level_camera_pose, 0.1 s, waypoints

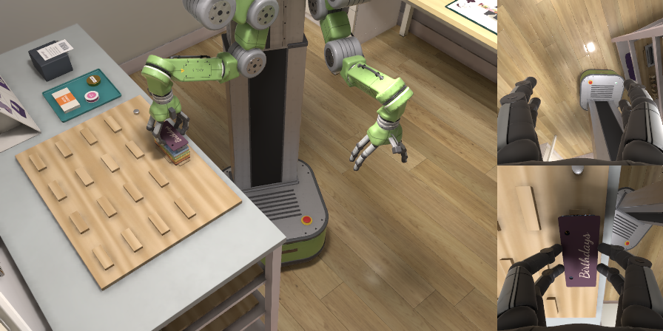R -271 1193 1157, 0 100 0, 79 0 61, 53, tips 18 -34 147, 18 35 147, -18 35 147, -18 -34 147. L 364 1187 1035, 0 100 0, -98 0 -20, 126, tips 18 74 147, 18 -74 147, -18 -74 147, -18 74 147. Base. Camera 1285, -1 76 65, 100 2 0
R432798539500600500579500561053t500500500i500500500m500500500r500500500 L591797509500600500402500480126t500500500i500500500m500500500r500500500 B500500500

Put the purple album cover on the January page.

R432799539500600500579500561038t500502500i500497500m500497500r500502500
